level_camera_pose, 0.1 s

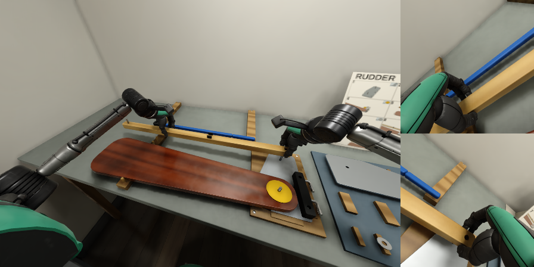R 296 368 332, 0 100 0, 31 0 95, 25, tips 15 27 125, 24 66 125, 6 67 125, -10 43 56, -22 42 50. L -159 371 473, 0 100 0, -31 0 -95, 25, tips 15 -26 124, 23 -66 125, 6 -66 125, -10 -43 56, -22 -41 51. Base. Head 17 33. Camera 441, -2 64 77, 100 4 0
R574592333500600500531500595025t500500500i500500500m500500500r500500500l500500500 L460593368500600500469500405025t500500500i500500500m500500500r500500500l500500500 B500500500 E500500

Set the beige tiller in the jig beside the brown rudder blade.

R574593333500600500531500595010t504522494i499489497m500490496 L461594368500600500469500405010t502479494i499510497m500510496
